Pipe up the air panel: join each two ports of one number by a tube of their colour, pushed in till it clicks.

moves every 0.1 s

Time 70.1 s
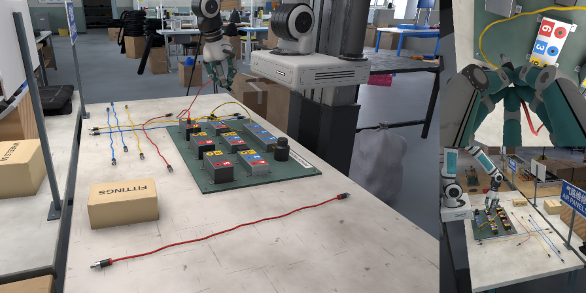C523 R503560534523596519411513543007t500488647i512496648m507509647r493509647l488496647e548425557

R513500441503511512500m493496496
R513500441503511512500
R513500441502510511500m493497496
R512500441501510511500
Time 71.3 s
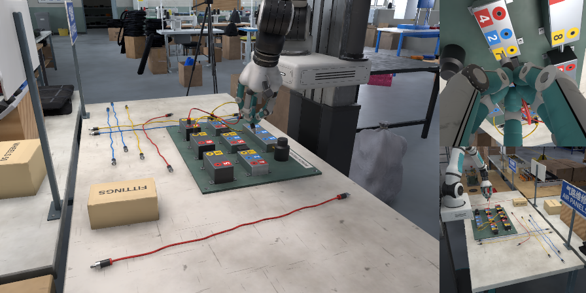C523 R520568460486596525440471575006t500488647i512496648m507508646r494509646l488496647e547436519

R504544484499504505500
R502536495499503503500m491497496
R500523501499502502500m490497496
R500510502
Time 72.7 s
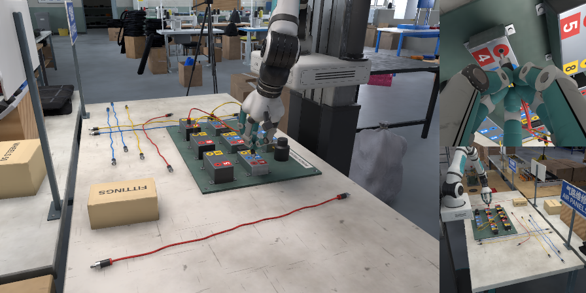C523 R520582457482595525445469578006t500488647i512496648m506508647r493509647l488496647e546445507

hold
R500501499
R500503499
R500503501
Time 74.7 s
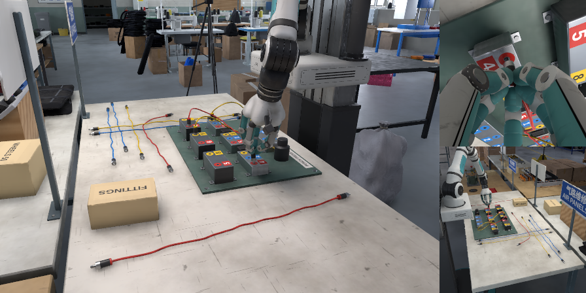C523 R521585457485597521444474579007t500488647i512496648m506509647r494509647l488496648e545445506

R501501500494500496500r509496496
R501502500494500496500
R500502501495500496500
R500502501496500497500
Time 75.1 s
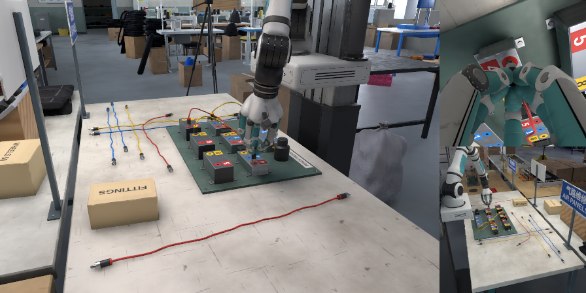C523 R521585456491599514443483581006t500488647i512496648m507508647r494509647l488496648e544444509

R500505501r508496496
R501508502
R501510502
R501512502
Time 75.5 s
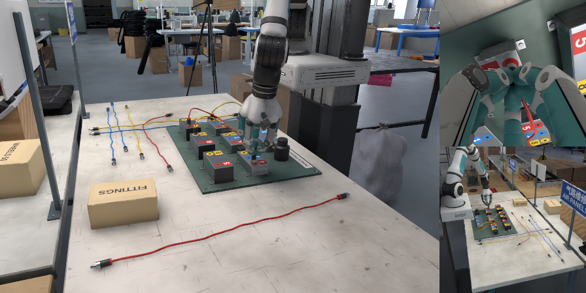C523 R521586456491599512443485581005t500488647i512496648m506508646r494508646l488496648e544444509

R501514502
R500515502m492499497r508498497
R500512502m492500498
Rr507500499
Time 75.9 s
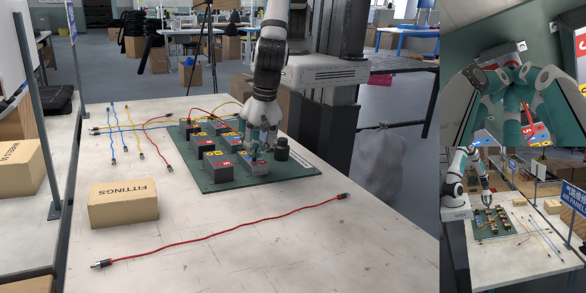C523 R521588456491599512443485581003t500488647i512495648m506506645r495506644l488495648e543444508

Rm492501499r507501500
hold
R500510502m492502499r506502501
R500507501m492502499
R500502501m492503500r506503502
R500499501
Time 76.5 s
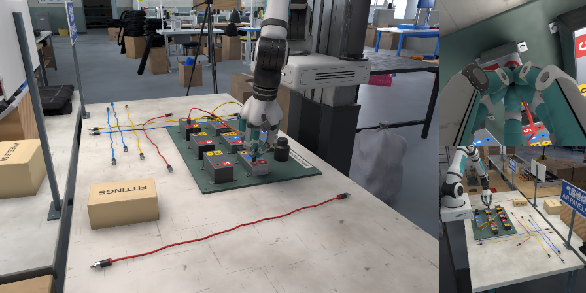C523 R522587456492599512443485581005t500488647i512496648m506508647r495508646l488496648e544444508

R499497501t500500499i500501499m493504499r504504501l500500499
R499497501t500496499i503499499m495506498r501507500l497499499
Rt500492499i506498499m498509497r498510499l494498499
Rt500490500i509497500m501512497r495513499l491497500
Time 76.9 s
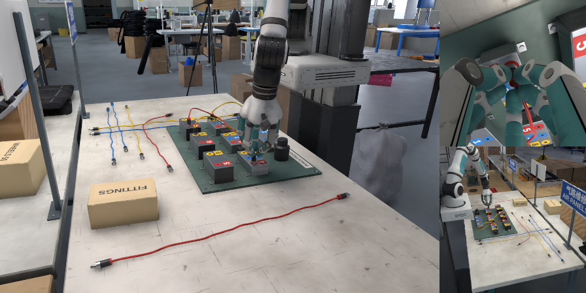C523 R521586456492599512443486581016t500483646i515495646m507514646r492513646l485495646e544444509

R500498502t500489500i511496500m505515497r493516499l489496500
Rt500489500i512496500m508516498r491518499l488496500
Rt500489500i512496500m511516499r489519499l488496500
Rt500490500i511497500m511507501r491509500l489497500
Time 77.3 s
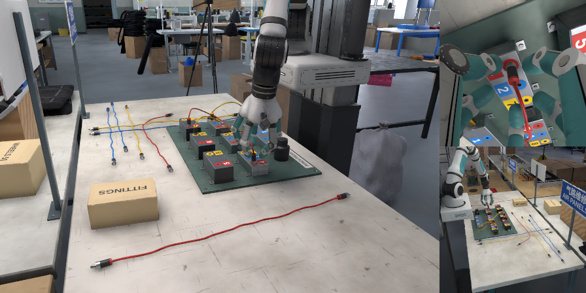C523 R521586456492599512443486581053t500469646i529491646m516531644r482532645l471491646e544443509

Rm507501502r495500501
Rm504497502
Rm501497502r500496501
R500496501
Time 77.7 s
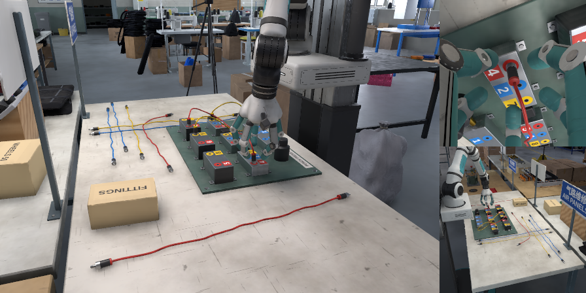C523 R521586456492599512443485581057t500464646i534489646m521530646r479530646l466489646e544444509

R500490501
R501475501
R501462502
R500458502
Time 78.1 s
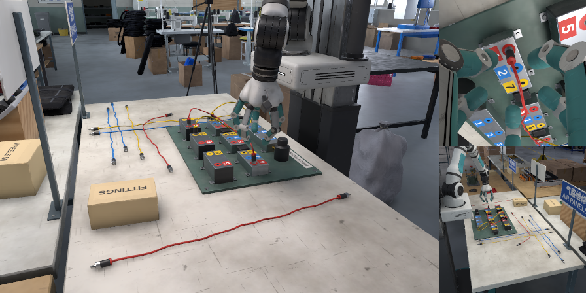C523 R521574456492599512443486581056t500464646i534489646m521529647r479529646l466489646e546439515

R500462501
R501477500
hold
R500500501
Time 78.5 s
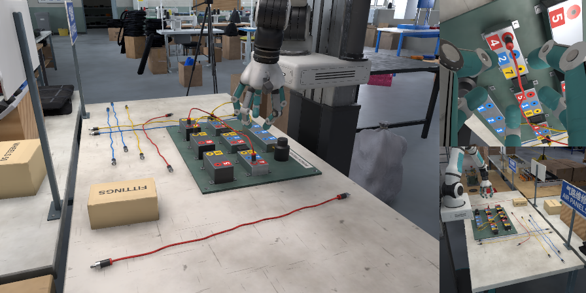C523 R521566456492599512443486581056t500464646i534489646m521529647r479529646l466489646e547435521

hold
hold
hold
B498501500
B494506500
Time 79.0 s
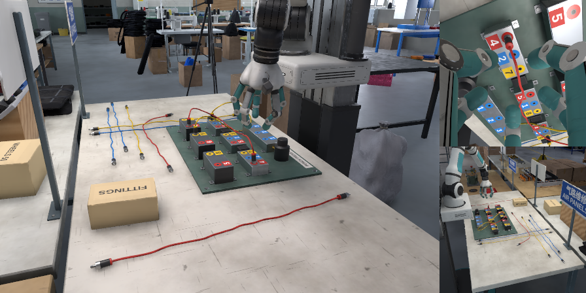C523 R521566456492599512443486581056t500464646i534489646m521529647r479529646l466489646e548435521

B487513500
B481519500
B475524500
B471528500
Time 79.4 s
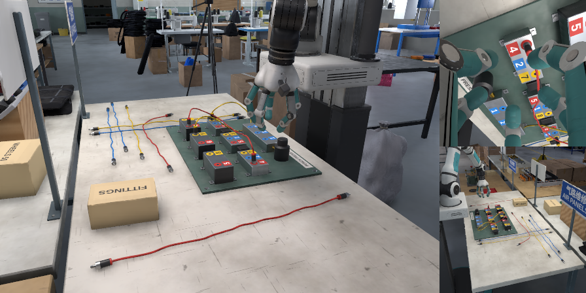C523 R532566451492599512443486581056t500464646i534489646m521529647r479529646l466489646e558435517

B467531501
B466533501
B465533500
B466532500
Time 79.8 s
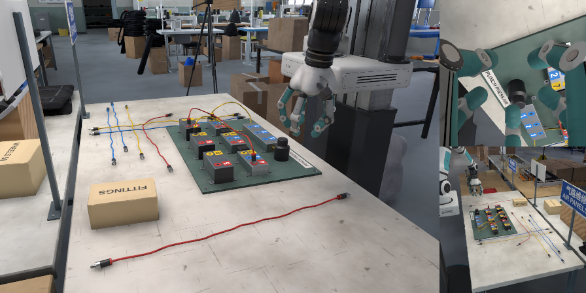C523 R551566443492599512443485581056t500464646i534489646m521529647r479529646l466489646e577435508

B468530500
B472527500
B477523500
B482518501
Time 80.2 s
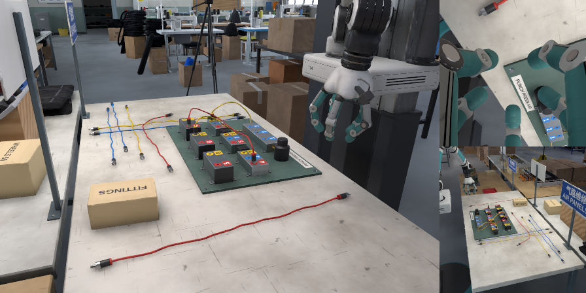C523 R567566436492599512443485581056t500464646i534489646m521529647r479529646l466489646e593435502

B488512501
B494505500
hold
hold
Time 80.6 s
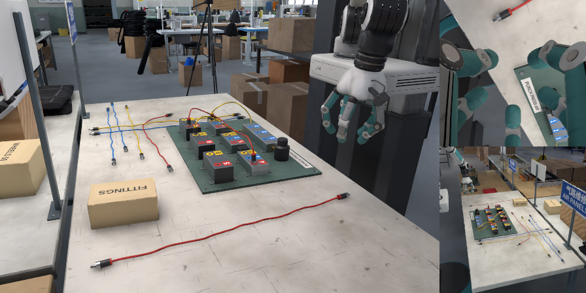C523 R572566434492599512443485581056t500464646i534489646m521529647r479529646l466489646e597435500

hold
hold
hold
hold
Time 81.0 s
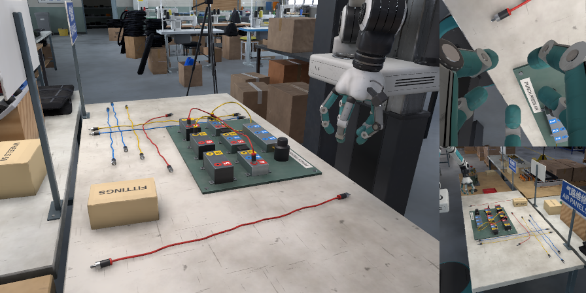C523 R571566434492599512443485581056t500464646i534489646m521529647r479529646l466489646e597435500

hold
R489500508499502501500
R476502516499504502500
R463503524498506503500
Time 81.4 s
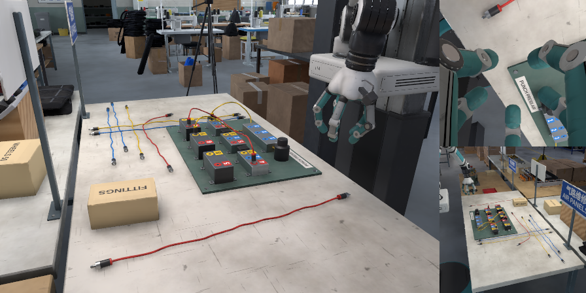C523 R566566437491599511445485582056t500464646i534489646m521529647r479529646l466489646e595435501

R454504529497509504500
R450505532496511505500
R449505533495512505500
R449504534495513506500
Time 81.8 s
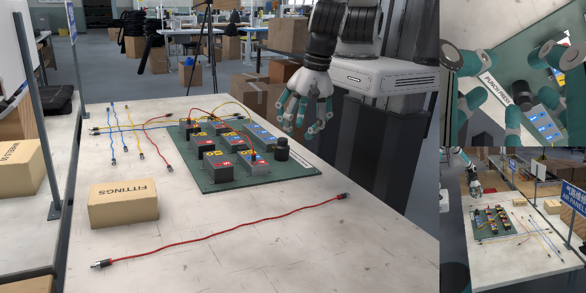C523 R544569450487599507460488591056t500464646i534489646m521529647r479529646l466489646e589433507

R449503534495514507500
R448502533494515507500
R448501533493516507500
R449500533492517507500
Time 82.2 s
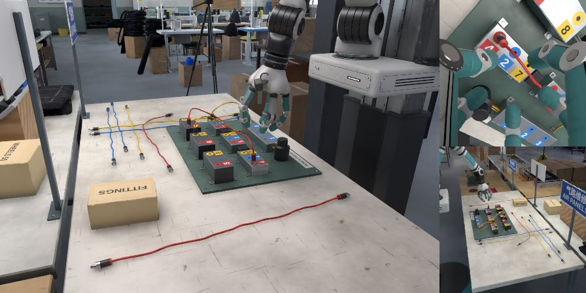C523 R520570464479598502483494598056t500464646i534489646m521529647r479529646l466489646e581433512

R449499534492517506500
R448499534492517506500
R448499533491518507500
R448499533490518506500
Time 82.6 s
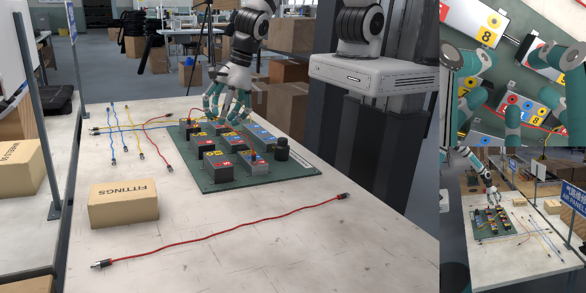C523 R497571478470595496509507599056t500464646i534489646m521529647r479529646l466489646e573435518

R448499533490518506500
R448499533489518506500
R449499533489517505500
R448500534489517505500
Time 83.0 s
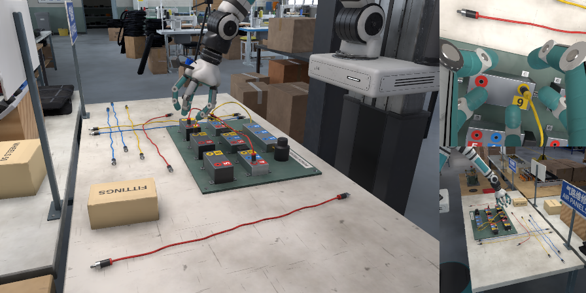C523 R473571491462592490534525591056t500464646i534489646m521529647r479529646l466489646e563439523

R448503534488517505500
R449506533488516504500
R450508533488515504500
R450511533488515504500
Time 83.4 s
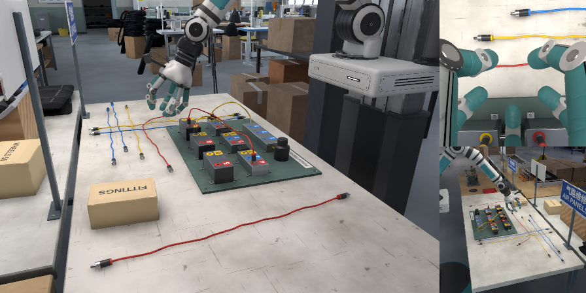C523 R450573505454587483553542573056t500464646i534489646m521529647r479529646l466489646e550447529

R450514532488514503500
R451515531489513503500
R451514531489512503500
R450514531489511503500
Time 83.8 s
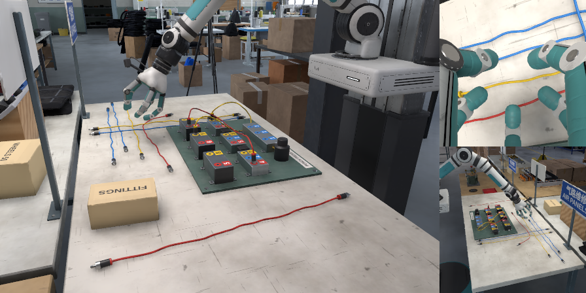C523 R427580519447582479565555552056t500464646i534489646m521529647r479529646l466489646e537461537

R450514530490510502500
R451514529491509502500
R454513528492508502500
R464510522494505501500
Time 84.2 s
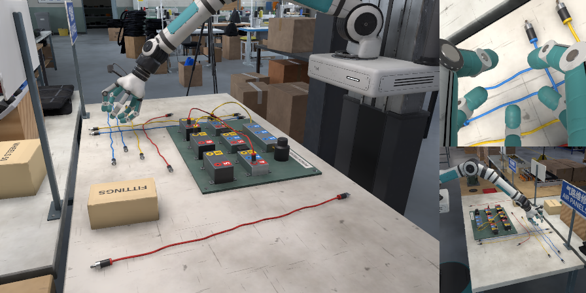C523 R404587532442578476570563534056t500464646i534489646m521529647r479529646l466489646e526481544

R476506514496503501500
R489502506
R498500501
hold
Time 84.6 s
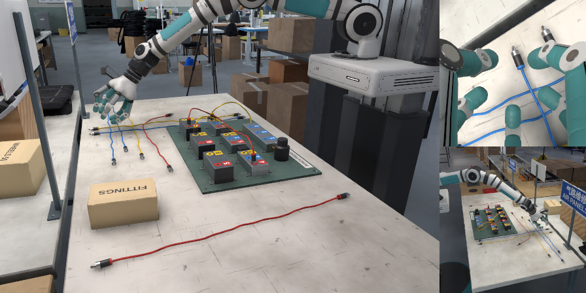C523 R397588536441577474571564530056t500464646i534489646m521529647r479529646l466489646e523490546

R501499499
hold
R500501499500501500500t500501500i499500500m499498500r500499500l501500500
R494510497500505500500t500504500i495501500m497496500r503496500l505501500
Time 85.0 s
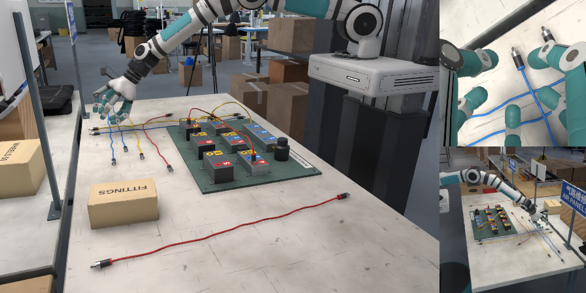C523 R397589536441577475571564529055t500465646i534489646m521528647r479529646l466489646e523490546

R487520495500508500500t500508500i492502500m495493500r505493500l508502500
R487522494500507500500t500509500i491503500m497496500r506492500l509503500
R492518496500505501500t500504500i495501500m497496500r503496500l504501500
R497514499t500502500
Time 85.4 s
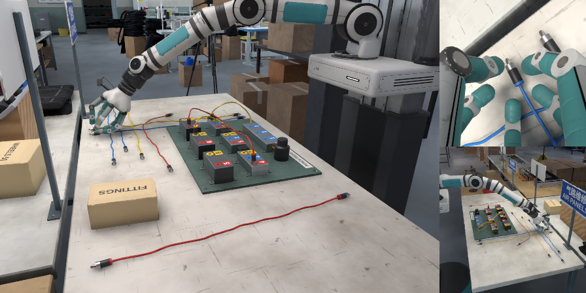C523 R392599534439577481573564522039t500473646i526491647m517523647r484522646l474492646e521502543

R500512500t500508497i488504495m492489495r507490495l512504495
R502507500t500501500i499501500m499499500r501499500l501500500
R503505500t500502501i497501501m498499501r503498501l503501501
R503503500500500500500t500503502i498501502m496499502r504499502l502501502
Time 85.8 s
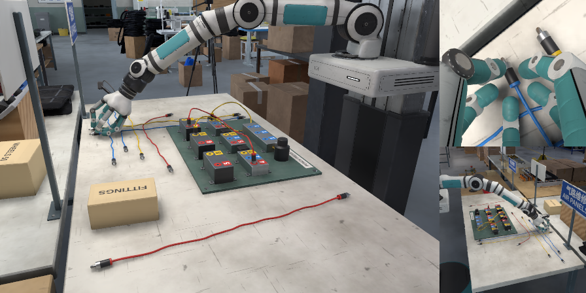C523 R392601534438576481573564522031t500476646i522493646m515517646r485517646l478493646e520505543

R503504501t500508501i493502501m494496501r506495501l507502501
R503505501t500511500i490503500m492494500r508493500l510503500
R504505500500500500500t500508497i491503496m492494496r509494496l509503496
R504504500t500521486i471509479m479477479r521477479l529509479
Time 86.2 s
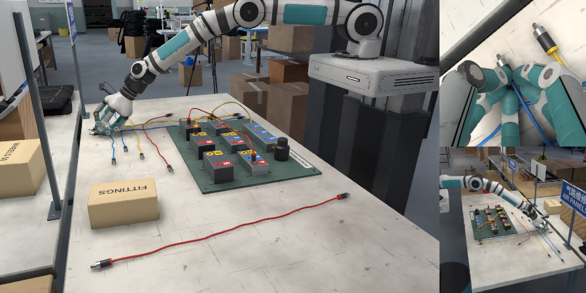C523 R393602534439577481574564522010t500488645i512496645m510509645r490509645l488495645e521504543

R503503500t500531475i459513459m472467460r528467460l541514460
Rt500532472i460514454m473466455r526467455l540514455
Rt500494504i507499504m503507504r497507504l492499504
Rt500496504
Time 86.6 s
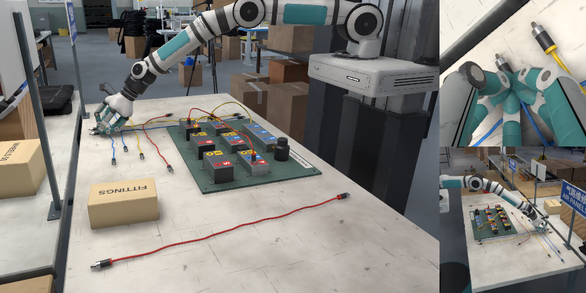C523 R393602535438577481573564522005t500489645i509496644m507508644r493507644l490496644e521504544

Rt500498503
R503499500t500508495i488505493m492491493r508491493l512505493
R503497500t500523483i467511474m480475476r519475476l533511475
R502494500t500500501i500500501m500502502r500502502l500500501
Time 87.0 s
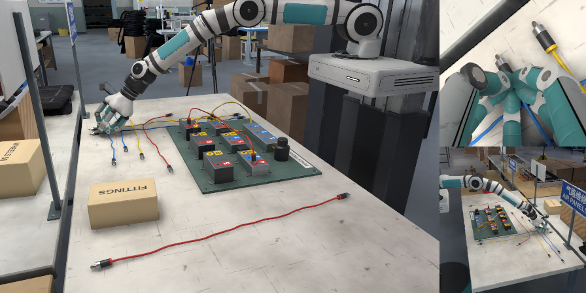C523 R393602534439577481574564522001t500492643i509497644m507507644r494506643l490496644e521503543

R501489500t500494503i501500502m502506503r497506503l499500503
R501485500t500507496i486505491m491490492r508491493l513505492
R502483500t500524482i466511470m479473472r521473472l533511471
R502480500t500500502i500500501m499500502r501500502l501501501
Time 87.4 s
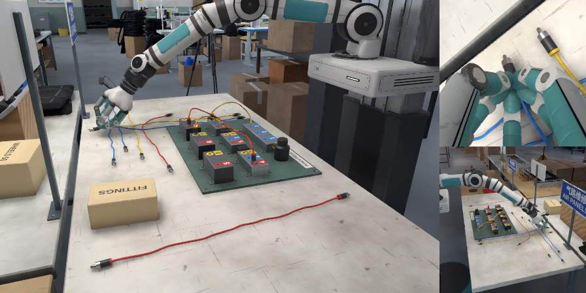C523 R393596534439577481573564522002t500492644i508497644m507507644r494506644l491497644e521499543

R501479500t500507496i487504492m492490492r507491493l513504492
R501486500t500520485i470510475m481476475r518477476l530510475
Rt500501499i497501498m497498498r502498498l503501498
Rt500512493i482505488m488485488r511486489l518506488
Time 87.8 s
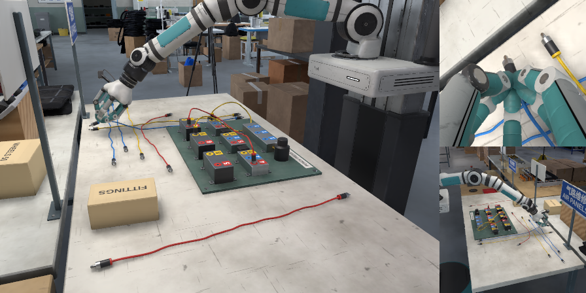C523 R393591534439577481573564522005t500491645i509497645m507509646r494508645l490497646e522495543

Rt500521484i470509474m480474474r519475475l530510474
Rt500524482i467510470m478472470r521472471l533511470
Rt500522484i470510473m480474473r519475474l530510473
R502498500t500520486i472509476m481476476r517477477l528510476
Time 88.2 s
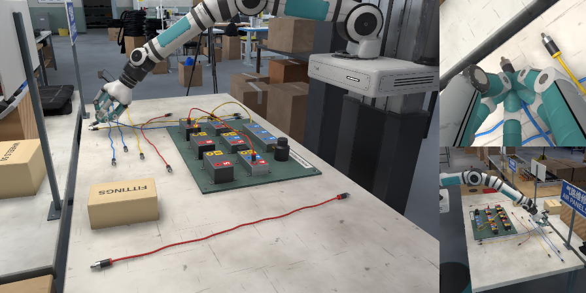C523 R393591534439577481573564522001t500492644i508498645m507507645r495506644l492497645e522495543

Rt500519487i474509478m482478478r516478479l527509478
Rt500518488i474508479m482478479r516479480l526509479
Rt500517488i475508480m483479480r515480481l525509480
Rt500497502i502499502m500503502r498503502l498500502
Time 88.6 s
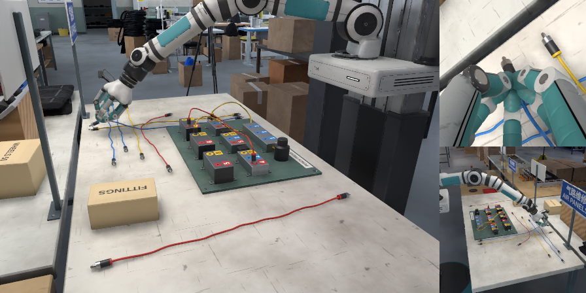C523 R393591534439577481573564522002t500492645i508498645m507508645r495506645l491497645e522495543

Rt500503498i494502496m495495496r504496497l507503496
Rt500511493i483505488m489486488r510487489l517506488
Rt500500501i501500500m498499500r500500501l501500500
Rt500499501i501499501
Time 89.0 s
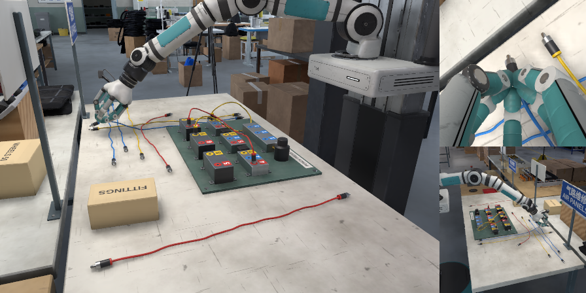C523 R393591534439577481573564522007t500489647i510497646m508510647r493509646l489496647e522495543

Rr500501502
R502494500501499500500m497498499r501500500
R502483500503497500500
R501468499506494500500m496497499r502499499l502501499
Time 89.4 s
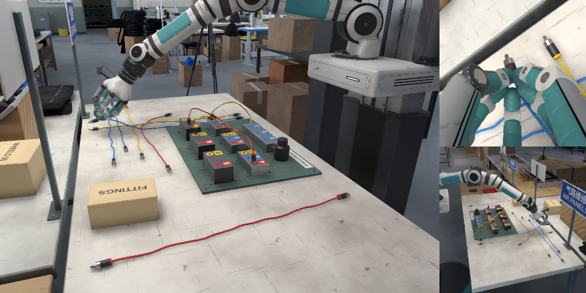C523 R394586534439577482573563527009t500488647i511496647m508510648r492510648l488496648e523492543

R502454499511489500500m496497498
R508446500515485499500m496496498
R521447501517483498500m496496497r503498498
R536458501519480498500
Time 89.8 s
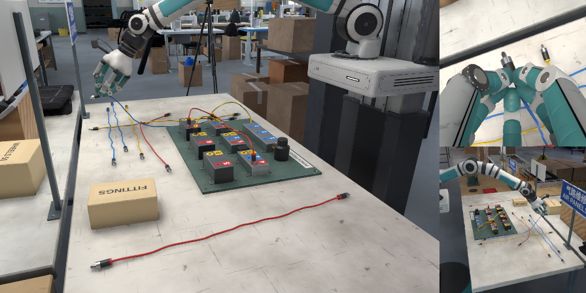C523 R400565535444581487563553557008t500488647i511496647m507510648r492509648l488496648e528476542

R549475501520478498500m496496497r504498498
R557490502521476497500m496496497
R559497502521475496500r504498498
R558499502521474495500m496496496
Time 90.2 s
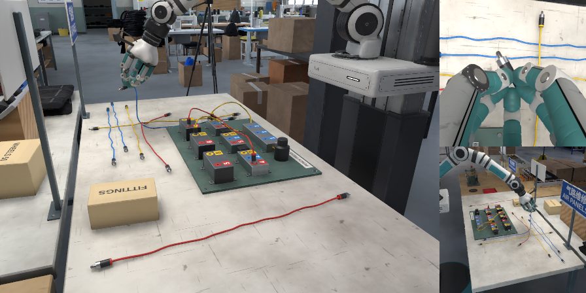C523 R424560536450586494537528589007t500488647i511496647m507509647r492509647l488496648e541455541

R557500502521473495500r505498497
R556501502520473494500
R556500502519473493500
R556500502518473493500m495496497
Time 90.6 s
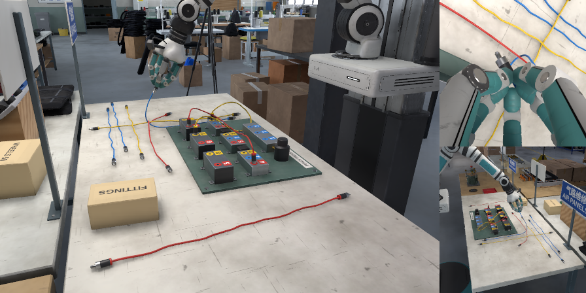C523 R449560537458591502497497600007t500488647i511496647m507509647r493509647l488496648e555443539

R557500502518473492500r505498498
R558500502517473491500
R560500502516473491500
R560504502515473491500r506498498
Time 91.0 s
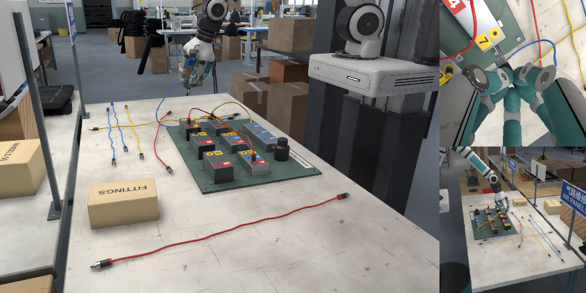C523 R475560539466593510456475586007t500488647i511496647m507509647r493509647l488496648e569434538

R558512502513475491500
R550523502512478491500m494496497
R534538501510480492500m494496496r506498497
R518545500508484493500
